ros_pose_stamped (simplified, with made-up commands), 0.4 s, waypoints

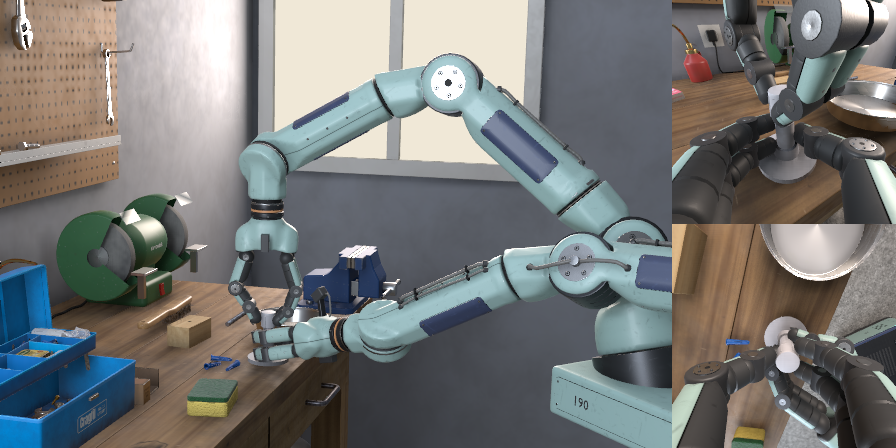R 488 -683 90, 0 0 -100, -86 51 0, 19, tips 0 -20 177, 15 21 178, -15 22 178. L 484 -674 38, 30 -92 -26, -95 -31 0, 15, tips 0 20 176, 15 -16 178, -15 -19 177. Camera 1317 1010 573, -49 -86 -17, -87 50 2
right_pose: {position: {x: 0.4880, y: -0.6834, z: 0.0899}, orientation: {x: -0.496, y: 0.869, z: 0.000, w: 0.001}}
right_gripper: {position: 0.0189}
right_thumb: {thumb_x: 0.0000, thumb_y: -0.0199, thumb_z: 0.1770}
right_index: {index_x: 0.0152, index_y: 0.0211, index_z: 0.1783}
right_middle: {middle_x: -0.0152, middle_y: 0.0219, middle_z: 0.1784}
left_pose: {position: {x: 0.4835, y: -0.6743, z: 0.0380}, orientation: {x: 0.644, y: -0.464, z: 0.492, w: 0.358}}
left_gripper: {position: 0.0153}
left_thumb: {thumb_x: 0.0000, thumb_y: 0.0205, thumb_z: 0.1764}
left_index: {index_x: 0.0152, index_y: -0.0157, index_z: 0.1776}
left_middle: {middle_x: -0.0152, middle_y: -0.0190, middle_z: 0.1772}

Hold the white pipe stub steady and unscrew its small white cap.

right_pose: {position: {x: 0.4888, y: -0.6829, z: 0.0899}, orientation: {x: -0.571, y: 0.821, z: 0.001, w: 0.001}}
right_gripper: {position: 0.0018}
right_thumb: {thumb_x: 0.0000, thumb_y: -0.0129, thumb_z: 0.1740}
right_index: {index_x: 0.0152, index_y: 0.0141, index_z: 0.1763}
right_middle: {middle_x: -0.0152, middle_y: 0.0139, middle_z: 0.1764}
left_pose: {position: {x: 0.4837, y: -0.6745, z: 0.0379}, orientation: {x: 0.644, y: -0.463, z: 0.492, w: 0.359}}
left_gripper: {position: 0.0005}
left_thumb: {thumb_x: 0.0000, thumb_y: -0.0057, thumb_z: 0.1644}
left_index: {index_x: 0.0152, index_y: 0.0037, index_z: 0.1685}
left_middle: {middle_x: -0.0152, middle_y: 0.0049, middle_z: 0.1672}
